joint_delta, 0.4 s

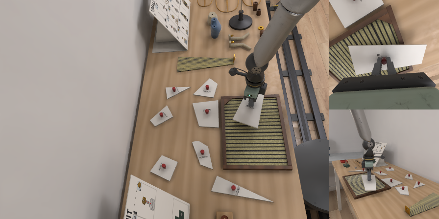R joints 7 31 0 129 1 19 13, 425 -47 74, 1 0 -100, -36 -93 0, 14. Torso joints 530. Base. Camera 552 694 1062, 19 -58 -80, -98 -8 -17

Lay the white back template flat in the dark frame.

R469498561510401496367486 B500500500
